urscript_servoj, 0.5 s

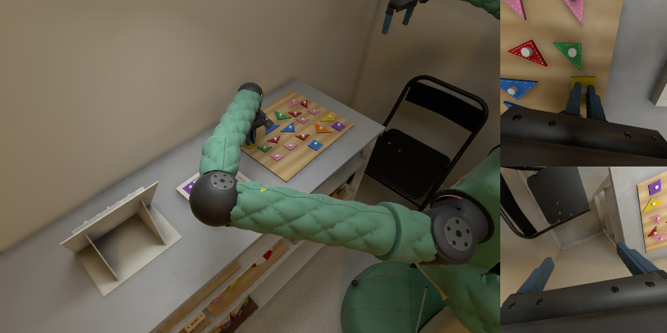R joints 120 55 -92 103 -68 108 -129, 698 -325 306, 0 0 -100, 0 100 0, 110. L joints 118 54 -121 108 103 -78 48, 747 322 27, 0 0 -100, 0 100 0, 11. Torso joints 456. Camera 5 847 912, 54 -38 -75, -58 -81 -1
servoj([2.0920, 0.9679, -1.6015, 1.7960, -1.1881, 1.8832, -2.2575]) # right
rq_move(0) # right
servoj([2.0652, 0.9413, -2.1065, 1.8780, 1.7983, -1.3681, 0.8424]) # left
rq_move(230) # left
set_torso([0.456])

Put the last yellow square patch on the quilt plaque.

servoj([2.0938, 0.9669, -1.6008, 1.7944, -1.1868, 1.8852, -2.2575]) # right
servoj([2.1265, 0.9748, -2.0953, 1.8881, 1.8337, -1.4291, 0.8197]) # left
rq_move(235) # left
set_torso([0.454])
